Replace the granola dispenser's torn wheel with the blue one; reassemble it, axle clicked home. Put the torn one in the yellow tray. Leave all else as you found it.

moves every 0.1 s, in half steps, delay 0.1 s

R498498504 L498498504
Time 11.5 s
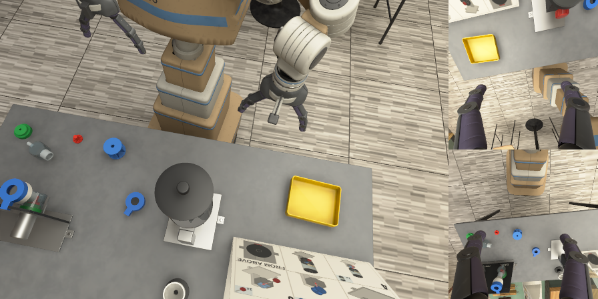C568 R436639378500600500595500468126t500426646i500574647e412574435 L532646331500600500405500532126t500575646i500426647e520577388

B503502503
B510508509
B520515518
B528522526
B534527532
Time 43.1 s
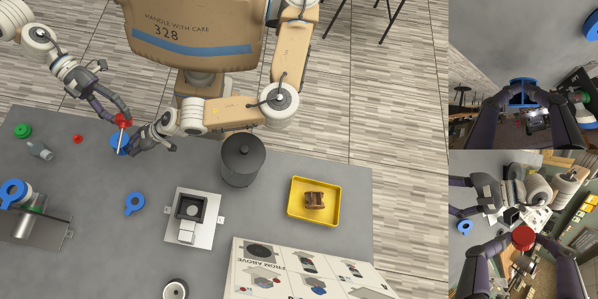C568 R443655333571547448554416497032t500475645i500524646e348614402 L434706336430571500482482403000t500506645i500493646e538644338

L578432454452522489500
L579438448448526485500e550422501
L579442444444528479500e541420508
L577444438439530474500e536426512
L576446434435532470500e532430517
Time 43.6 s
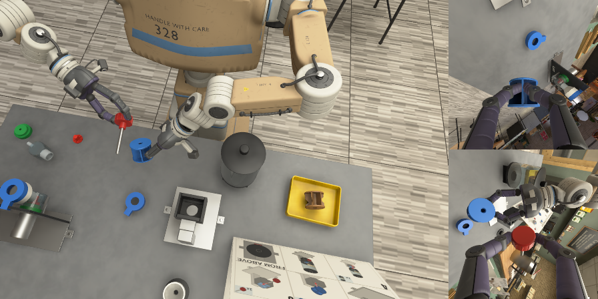C568 R443655333571547448554416497032t500475645i500524646e348614403 L455689323437575481459447426000t500506645i500493646e553624337

L573448432436532466500
L570452429436534462500
L566454423439534456500
L564460422442532454500
L558470421446530454500
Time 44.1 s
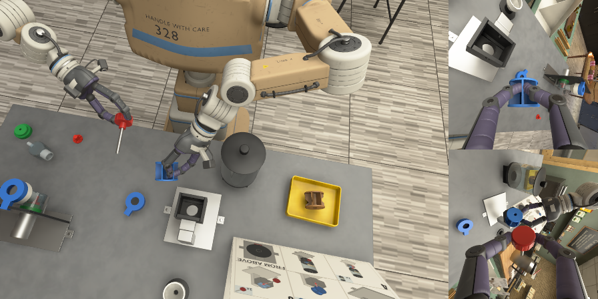C568 R443655333571547447554416497032t500475645i500524646e348615403 L475675302453574452422440483000t500506645i500493646e560606343

L551484427451526453500
L536508446463520461500
L519524467474514470500
L508520488485508484500
hold
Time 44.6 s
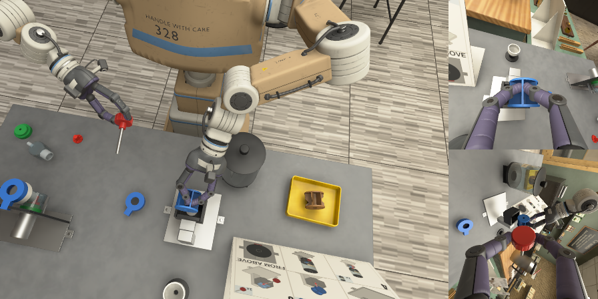C568 R443655333571547447554416497032t500475645i500524646e348615403 L485676287467569436406470516000t500506645i500493646e557605343

L502500505498500499500
L502498505
L501500503
L500512500504498500500
L500528500509496500500
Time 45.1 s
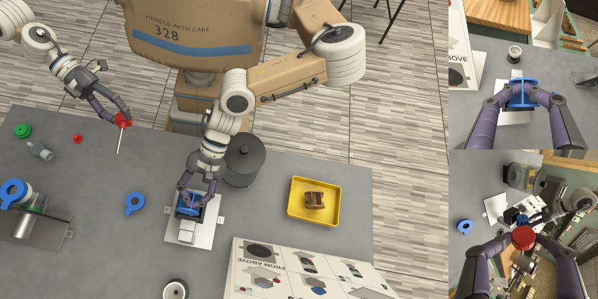C568 R443655333571547447554416497032t500475645i500524646e348615403 L485677287467568435406471517000t500506645i500493646e556605343

L500534500e484516493
L501532503
L503528503
L503528503500500500500
L504528502
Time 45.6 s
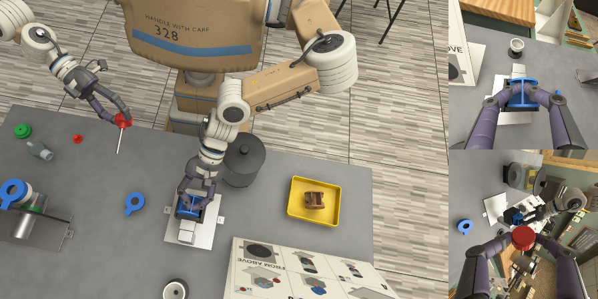C568 R443655333571547447554416497032t500475645i500524646e348615403 L484685286469571437405471514000t500506645i500493646e554609341

L501522503
L501512503
L501502503
hold
hold
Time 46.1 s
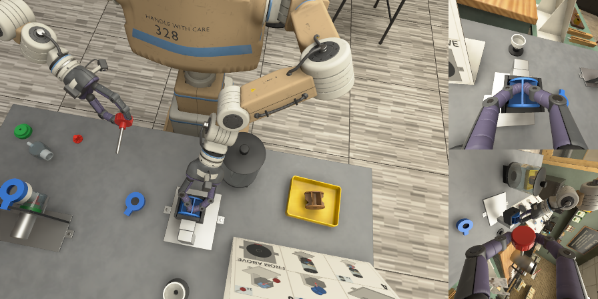C568 R443655333571547447554416497032t500475645i500524646e348615403 L484690286469571437405471514000t500506645i500493646e553612340

Lt500479488i500533478
Lt500493497i500513495
Lt500501500i500499500
Lt500503500i500497500
Lt500504500i500495500
Lt500506500i500494500
Lt500506500
L503496503
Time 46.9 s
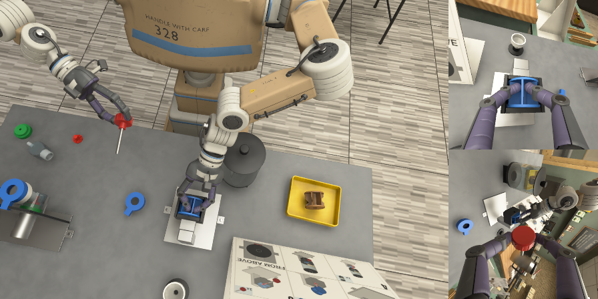C568 R443655333571547448554416497032t500475645i500524646e348615403 L484691286469571437405471514008t500512645i500487646e553612340

L503494503t500504501i500499500
L507480510
R505500502 L510462518
R522512499 L514450522
R542526495500502500500 L517448525501504498500t500499500
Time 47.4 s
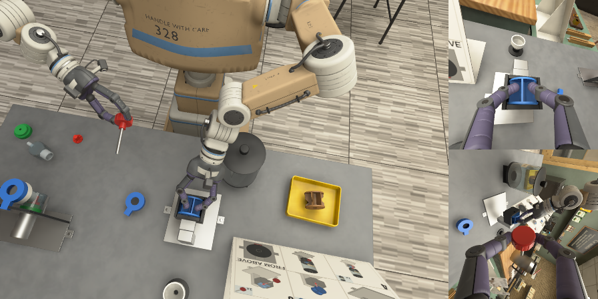C568 R443655333571547447554416497032t500475645i500524646e349615401 L485685289469571437405471514014t500516646i500486646e555608342

R563538492500506500500 L534440536501514494500
R578544494497508501500e553500414 L553430548501524489500
R581550495497508501500e563506410 L573428562500534485500
R579556496500508500500e566516414 L585434570499542484500
R573560494500506500500e568534419 L592444573498550481500
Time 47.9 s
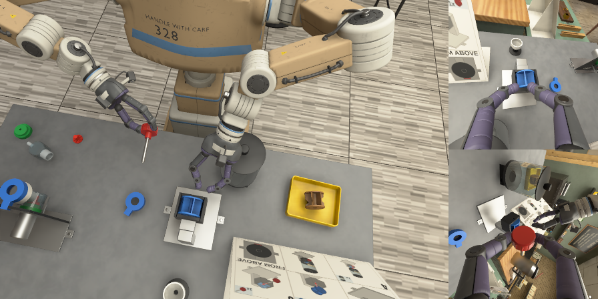C568 R458666331568547444554416495032t500475645i500524646e359615385 L495671298464573442407477529013t500515646i500486646e570598349

R571562489498506499500e570546424 L596452575498556481500
R568564487498506499500 L597464577497558483500
R566566486 L594474578494560484500
R564566485500504500500 L583488573493558486500
R559564481500504500500 L566502563494552489500
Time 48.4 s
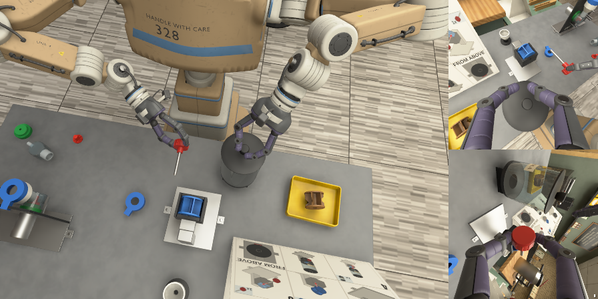C568 R477683327566547441553416492032t500475645i500524646e377626367 L519660318452577459429492570013t500515646i500486646e603602369

R547552475500504500500e556552475 L533520539494538493500
R531540475e541532483 L505530518495528496500
R514522484 L493522506
R502506495498502499500 L496508505501506498500
hold
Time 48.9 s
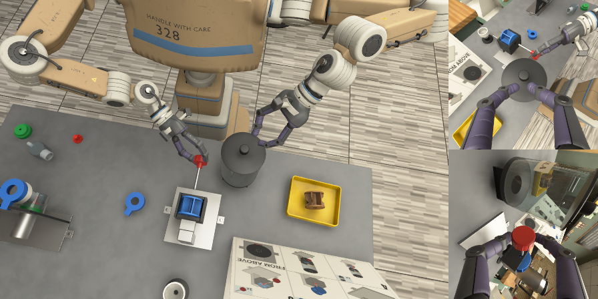C568 R488695321564547439553416491032t500475645i500524646e389638361 L527665327445578471453500588013t500515646i500486646e612611376

hold
hold
hold
R495496502 L495498502
hold
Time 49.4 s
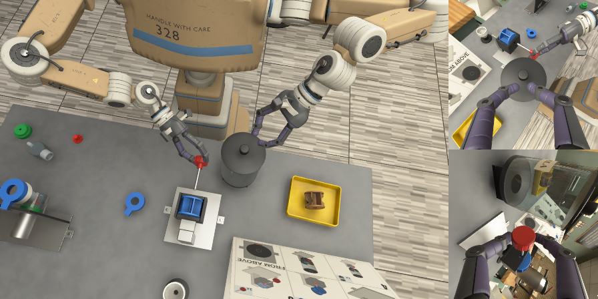C568 R488695321564547439553416491032t500475645i500524646e389638361 L527665327445579472454500589013t500515646i500486646e612611376

R495498502 L494496504
hold
hold
hold
R499500493 Lt500511500i500489500
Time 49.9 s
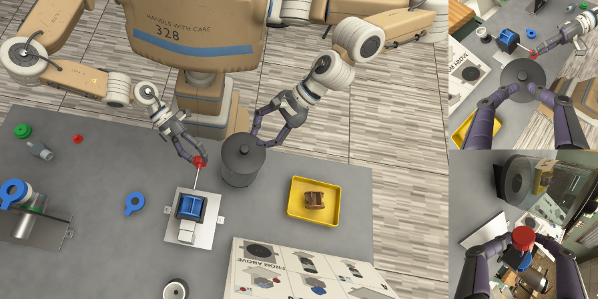C568 R487695321564547439553416491032t500475645i500524646e389638361 L526665327445579472454500589013t500515646i500486646e612611376

R499502482t500542477i500444455 Lt500515500i500484500
R497500477 Lt500513500
R496498476
R492496470 Li500497500
R492496465
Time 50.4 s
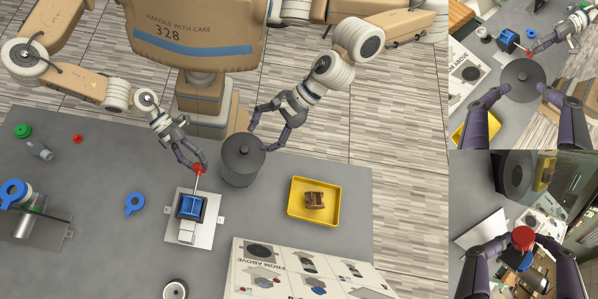C568 R487696316564547439553416491032t500475645i500523646e389639361 L526665327445579472454500589043t500530646i500470646e612611376

R490496460e505494498
R489496457e508492497
R491496458
R491498463
R493498468
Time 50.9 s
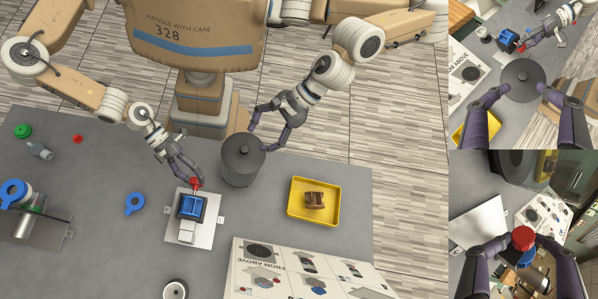C568 R485696304564547439553416491032t500475645i500523646e390638360 L526665327445579472454500589044t500531646i500470646e612611376

R496498476 L497498501
R498498481 L495508498
R497500477 L489520491
R497500472 L484526486e489498482
R496500470497502501500t500543475i500445460 L482526487e486492483
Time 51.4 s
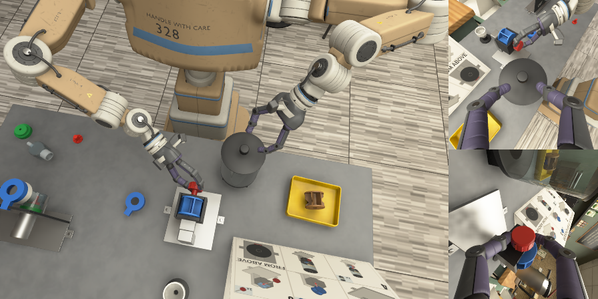C568 R485696302565547440553416491031t500475645i500523645e391638360 L525668326445579472454500589044t500531646i500470646e611611374

R494498480 L481524489e486494483
R493496490 L481524489e488504479
R495496502 L481524489e488504479
R495496511 L482522492
R495496511 L487512499
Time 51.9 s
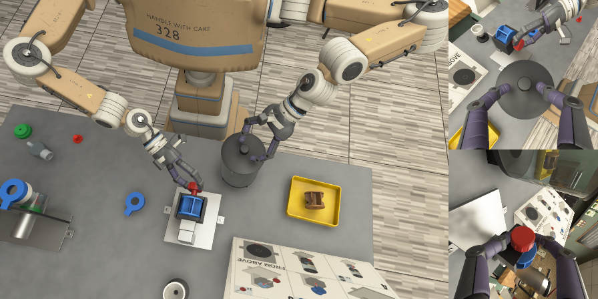C568 R485696301564547439553416491031t500475645i500522644e391638360 L520675323445579472454499589044t500531646i500470646e607610368

hold
hold
hold
R496496509
hold
L498496505
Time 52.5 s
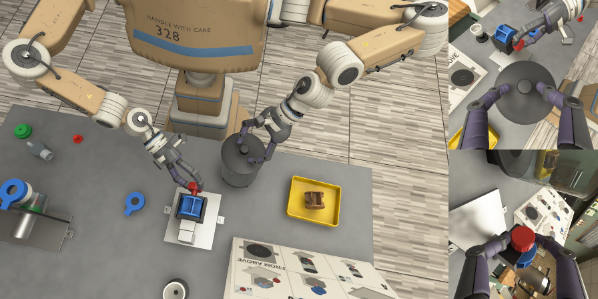C568 R485696302564546439553415491031t500475645i500522645e390639360 L520676322445579472454500589044t500531646i500470646e606611367

hold
L498496505498500499500
hold
hold
hold
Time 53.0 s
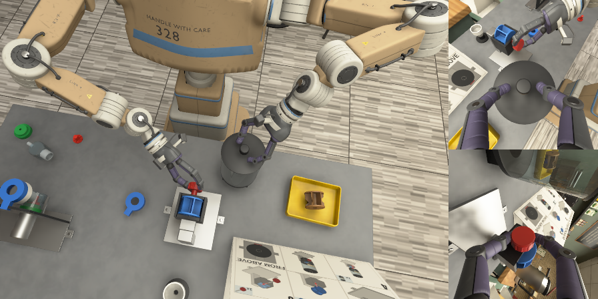C568 R485696302564546438553415491031t500475645i500523645e390639360 L519676323445579471454500589044t500531646i500470646e606610367

Rt500524490i500467485 Lt500495500i500505500
Rt500499500i500499501
Rt500498500i500501500 Lt500495500
Rt500497500i500503500 Lt500495500i500505500
Rt500491500i500510500 Lt500495500i500505500
Rt500486500i500515500 Lt500495500
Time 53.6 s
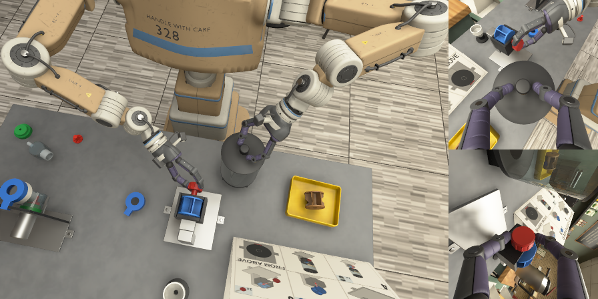C568 R485696302564546439553416491039t500471646i500527646e390638360 L519676323445579471454500589030t500523646i500476646e606610367

Rt500491500 Lt500495500i500505500
Ri500506500 Lt500495500i500505500
Lt500501500
Ri500500501 Lt500491497i500511496
Lt500474487i500534481
Lt500460475i500550462
R487488514 Lt500458471i500553456
